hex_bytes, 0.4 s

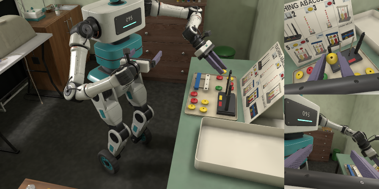R -10 535 1094, 35 7 93, 94 -3 -35, 128. L 384 673 1128, 63 65 -43, -55 -1 -83, 37. Base. Camera 1645, -3 58 81, 100 6 0

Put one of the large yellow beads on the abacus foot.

800800800800800800000A7B9938959917F56CDC6F800800800
